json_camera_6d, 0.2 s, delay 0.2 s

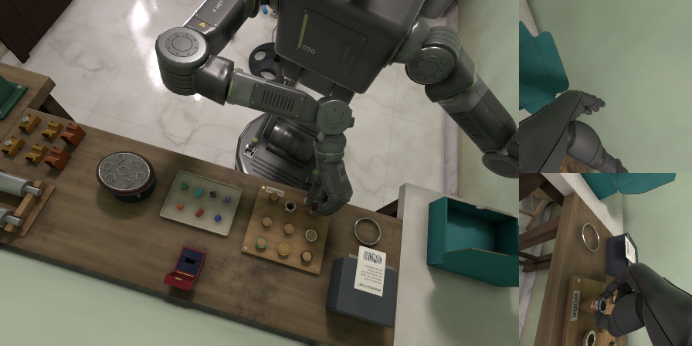R 136 78 667, -43 64 63, 67 70 -25, 12, tips 15 28 125, 15 66 126, 7 44 69, -10 41 62, -21 40 55. L 394 1 372, -85 39 -35, -39 -92 -7, 96, tips 15 12 123, 21 -106 124, 4 -106 125, -13 -107 122, -28 -104 102. Camera 685, 9 -38 -92
{"right": {"position": [0.136, 0.078, 0.667], "rotation": [0.602, -0.319, 0.732, 0.672, 0.697, -0.250], "gripper": 0.012, "thumb": [0.015, 0.028, 0.125], "index": [0.015, 0.066, 0.126], "middle": [0.007, 0.044, 0.069], "ring": [-0.010, 0.041, 0.062], "little": [-0.021, 0.040, 0.055]}, "left": {"position": [0.394, 0.001, 0.372], "rotation": [0.353, -0.078, -0.932, -0.395, -0.916, -0.073], "gripper": 0.096, "thumb": [0.015, 0.012, 0.123], "index": [0.021, -0.106, 0.124], "middle": [0.004, -0.106, 0.125], "ring": [-0.013, -0.107, 0.122], "little": [-0.028, -0.104, 0.102]}}

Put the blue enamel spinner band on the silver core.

{"right": {"position": [0.136, 0.081, 0.672], "rotation": [0.603, -0.319, 0.732, 0.672, 0.697, -0.250], "gripper": 0.000, "thumb": [0.015, 0.032, 0.124], "index": [0.015, 0.062, 0.125], "middle": [0.007, 0.044, 0.068], "ring": [-0.011, 0.041, 0.061], "little": [-0.021, 0.040, 0.055]}, "left": {"position": [0.394, 0.001, 0.372], "rotation": [0.352, -0.078, -0.933, -0.395, -0.916, -0.072], "gripper": 0.096, "thumb": [0.015, 0.012, 0.123], "index": [0.021, -0.106, 0.124], "middle": [0.004, -0.106, 0.125], "ring": [-0.013, -0.107, 0.122], "little": [-0.028, -0.104, 0.102]}}
